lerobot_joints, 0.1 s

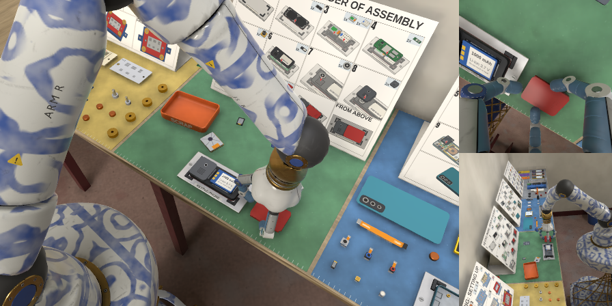R joints -14 45 -44 118 56 48 15, 428 -105 10, -2 17 -98, 11 -98 -17, 51, tips 0 -31 134, 30 17 136, -30 17 136. Torso joints 538. Base. Camera 141 -272 647, 44 39 -81, 65 -76 -1
{"j1.pos": -14.0, "j2.pos": 44.7, "j3.pos": -43.9, "j4.pos": 118.2, "j5.pos": 56.0, "j6.pos": 48.1, "j7.pos": 15.1, "grip.pos": 36, "thumb_x.pos": 0.0, "thumb_y.pos": -31.1, "thumb_z.pos": 133.9, "index_x.pos": 30.2, "index_y.pos": 16.5, "index_z.pos": 136.1, "middle_x.pos": -30.1, "middle_y.pos": 16.6, "middle_z.pos": 136.1, "t1.pos": 538.0, "forward.pos": 0.0, "left.pos": 0.0, "turn_left.pos": 0.0}

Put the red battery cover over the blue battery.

{"j1.pos": -15.6, "j2.pos": 42.9, "j3.pos": -45.3, "j4.pos": 118.7, "j5.pos": 54.2, "j6.pos": 49.0, "j7.pos": 16.9, "grip.pos": 25, "thumb_x.pos": 0.0, "thumb_y.pos": -31.4, "thumb_z.pos": 134.1, "index_x.pos": 26.6, "index_y.pos": 15.7, "index_z.pos": 135.2, "middle_x.pos": -26.5, "middle_y.pos": 15.8, "middle_z.pos": 135.1, "t1.pos": 538.0, "forward.pos": 0.2, "left.pos": -0.1, "turn_left.pos": 0.0}
